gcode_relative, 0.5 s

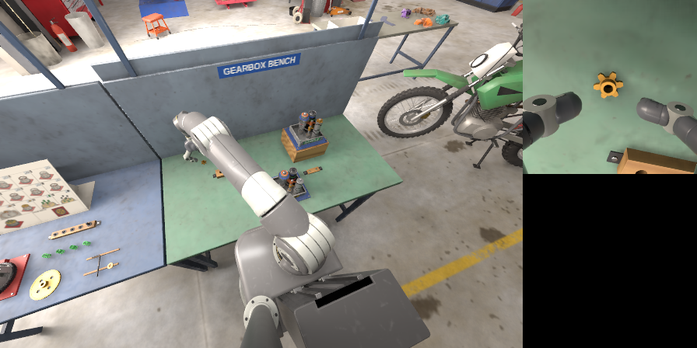R 742 263 47, 0 0 -100, 23 -97 0, 50, tips 0 -38 162, 30 122 159, 0 35 162, -30 122 159. Base. Head -19 58. Camera 6 134 892, 51 -17 -84, -33 -95 0

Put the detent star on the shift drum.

G91 G1 X0.1 Y-0.2 Z-41.2 A0.3 B0.1 C-0.2 S38.7
M100 (thumb) 0.0 2.9 0.1
M100 (middle) 0.0 -7.1 -0.3
